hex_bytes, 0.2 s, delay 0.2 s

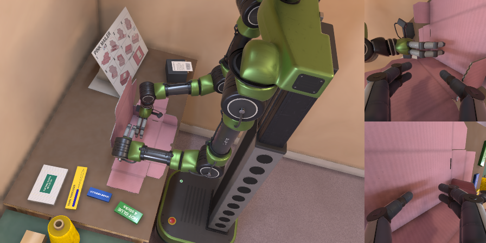R -12 1336 937, -12 83 -54, -18 -56 -81, 51, tips 0 -33 145, 12 34 147, -12 34 147. L -61 1249 862, 13 41 90, -21 90 -38, 56, tips 0 38 146, 12 -35 146, -12 -35 146. Base. Camera 1372, 11 79 61, 99 -14 0

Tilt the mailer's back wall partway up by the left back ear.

80080080080080080058E8008008008008008008008008006CA7F67DF7C77FE8288C88007DA800800800800800800800800800800
